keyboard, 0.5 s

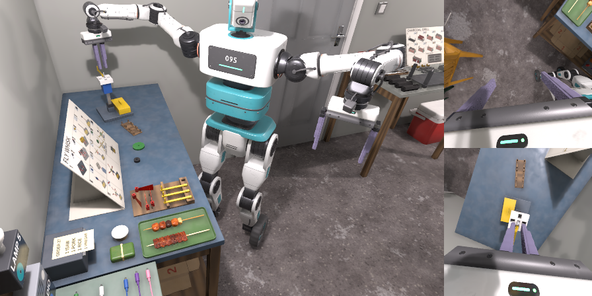R -570 595 1424, 0 100 -1, -77 -1 -64, 17. L 385 546 723, 0 100 0, -89 0 45, 128. Base. Camera 871, 3 60 80, 100 -5 0

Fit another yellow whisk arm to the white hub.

R> d70 f21 s91 q11 z3
